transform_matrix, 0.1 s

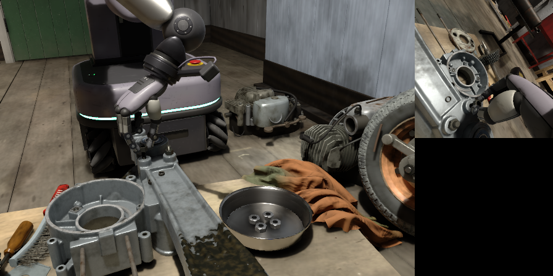R 534 -100 220, 0 0 -100, 19 -98 0, 3, tips 13 28 104, 13 50 105, 6 37 60, -8 34 52. Camera 1096 -178 465, -87 30 -39, 34 94 -4
matrix: 0.982 0.189 0.005 0.534 0.189 -0.982 -0.002 -0.100 0.004 0.003 -1.000 0.220; gripper: 0.003; thumb: 0.013 0.028 0.104; index: 0.013 0.050 0.105; middle: 0.006 0.037 0.060; ring: -0.008 0.034 0.052

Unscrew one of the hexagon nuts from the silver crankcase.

matrix: 0.677 0.736 0.004 0.533 0.736 -0.677 0.002 -0.101 0.004 0.002 -1.000 0.221; gripper: 0.000; thumb: 0.014 0.035 0.102; index: 0.014 0.044 0.104; middle: 0.006 0.037 0.057; ring: -0.008 0.034 0.050
